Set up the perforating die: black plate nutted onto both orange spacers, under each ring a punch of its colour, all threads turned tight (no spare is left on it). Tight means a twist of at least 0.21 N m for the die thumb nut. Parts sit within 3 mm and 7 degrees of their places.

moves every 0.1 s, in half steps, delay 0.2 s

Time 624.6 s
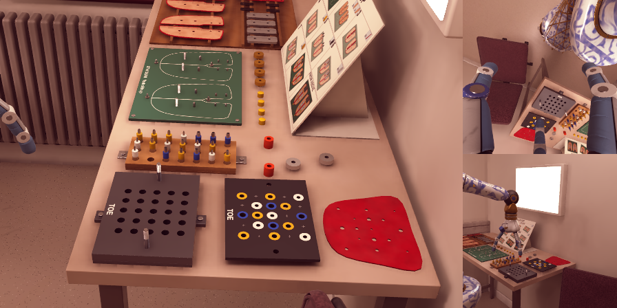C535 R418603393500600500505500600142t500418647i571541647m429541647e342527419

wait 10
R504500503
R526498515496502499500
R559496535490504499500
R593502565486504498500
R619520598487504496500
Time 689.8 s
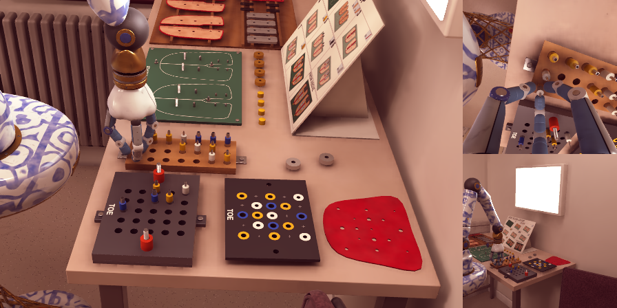C535 R458661483500600500597500478017t500484646i514508647m486508647e413530479

R500500500
hold
Rt500502500i497499500m502499500
R500502500t500504500i496498500m504498500
Ri496498500
Rt500504500i495497500m504497500
Rt500504501i499500500m501500500
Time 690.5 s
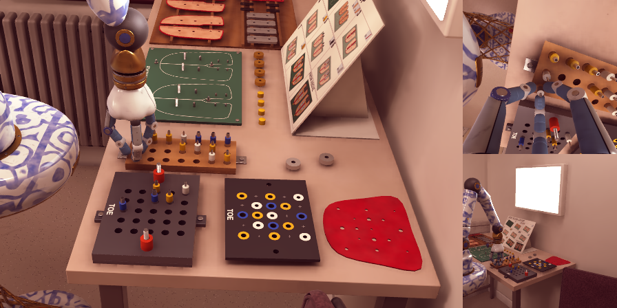C535 R457662483500600500598500478013t500485646i512507647m487507647e413530479

R500498502t500501499i497498498m503499498
R500492502t500504498i493496496m507496496
R500464500t500506495i489493493m511493493
R501436494500498500500t500508495i488493493m511493493
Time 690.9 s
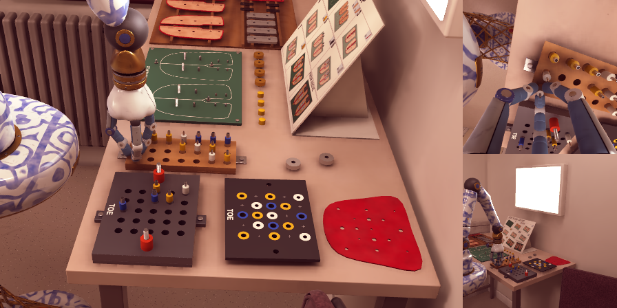C535 R457662483500600500598500478010t500488647i511507647m489507647e413530479

R504440471500488500500t500507496i489494494m511494494
R511460444500478500500
R516478423500472502500m510495495
R517488411500470502500
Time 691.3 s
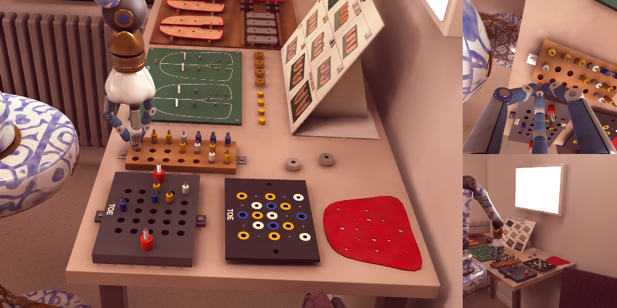C535 R458651481501600500598499482007t500488646i510505646m490505646e404528476

R518498407500468500500
R518504409498468498500
R516512421498470498500
R512518438498476500500
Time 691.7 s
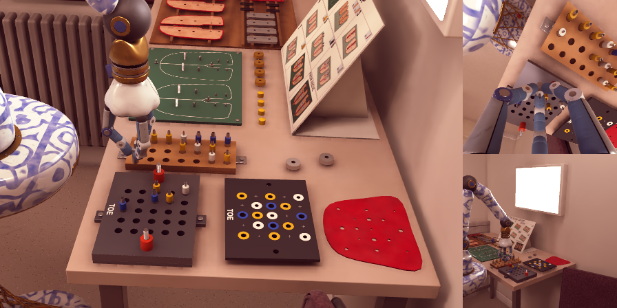C535 R461648463500600501600500503007t500488646i510505646m490505646e405528472

R508526465498486500500
R502530488498494500500
R500526500
R500518502e517506506
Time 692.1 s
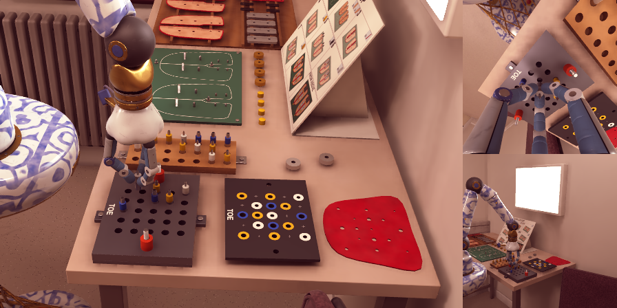C535 R464652449500600501598500521007t500488646i510505646m490505646e412530469

R500512500e511504507
R498506500e506502503
hold
R500500500
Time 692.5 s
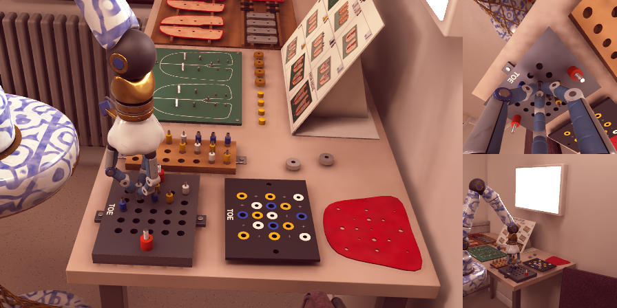C535 R464657449500600500598500521007t500488646i510505646m490505646e416531470

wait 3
R500500500
R504502499
R504506499
R502508500
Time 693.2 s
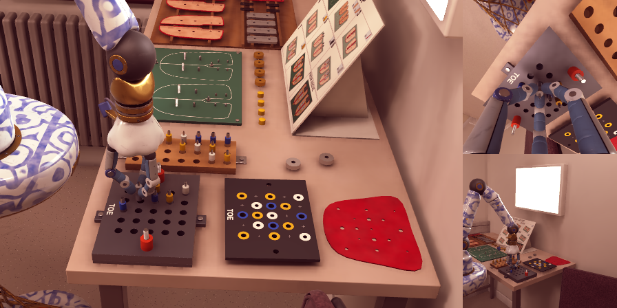C535 R464657449500600500598500521007t500488646i510505646m490505646e416531470

R500510500
R498512500
R498512500
R500510500
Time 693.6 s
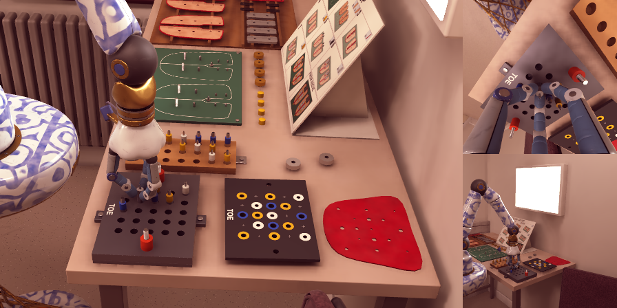C535 R464659449500600500598500521007t500488646i510505646m490505646e418532470

R500508500
hold
hold
hold
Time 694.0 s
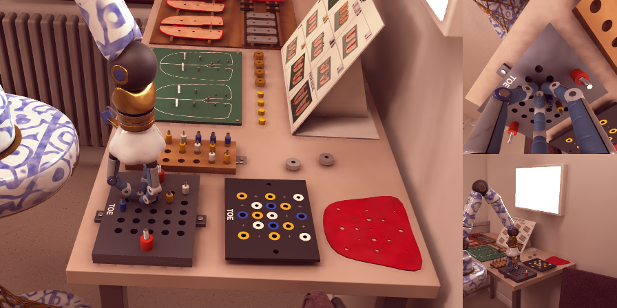C535 R464661449500600500598500521007t500488646i510505646m490505646e420533470

Rt500506498i492496496m508496496
Rt500502499i497499499m503499499
Rt500499500i501500500m499500500
Ri501501500m499501500
Rt500498500i502501500m498501500
hold
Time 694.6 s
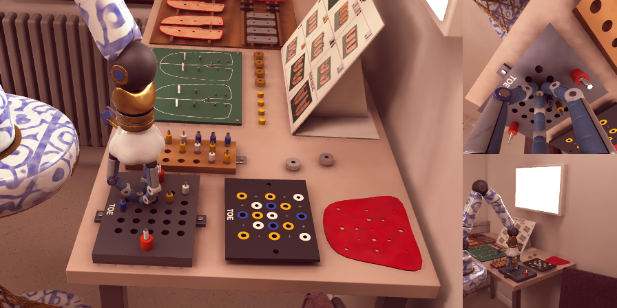C535 R464661449500600500598500521010t500487646i511506647m489506647e420533470

hold
Ri502501500m499501500
R500494500t500499500m499501500
R500472500m499501500
R499450504
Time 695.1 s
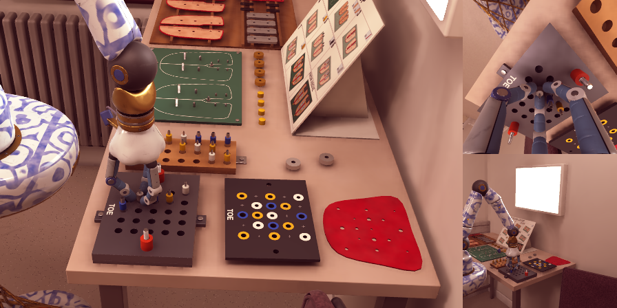C535 R464661449500600500598500521014t500485646i513507647m487507647e420533470

R494452533
R492466566
R489482588
R486490597
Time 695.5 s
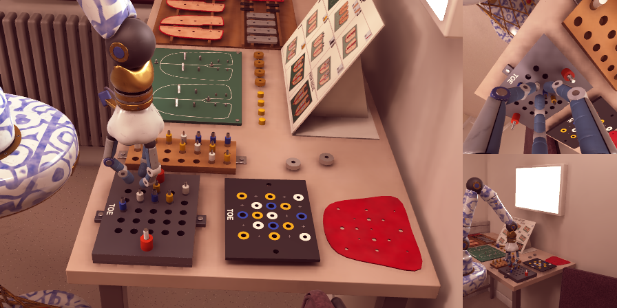C535 R463652454500600500598500521016t500484646i514508647m486508647e412530471

R485494601
R487498603
R487502603
R487506601
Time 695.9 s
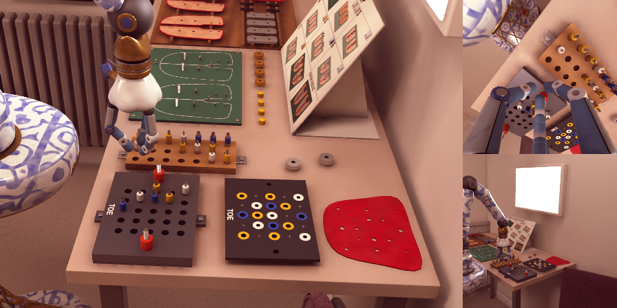C535 R461650475500600499598500521016t500484646i514508647m486508647e406528475

R487512588
R489518570
R493530539
R498540514
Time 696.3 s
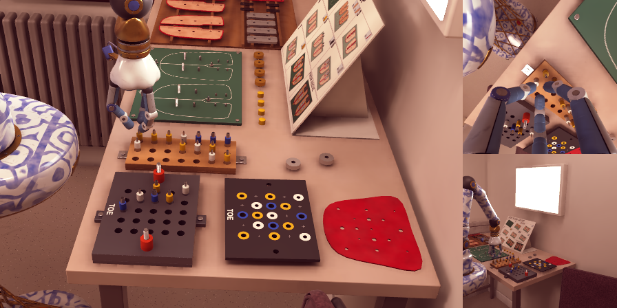C535 R458652495500600499598500521016t500484646i514508647m486508647e406528480

R500536500
R502526498
R500516500
R500510500
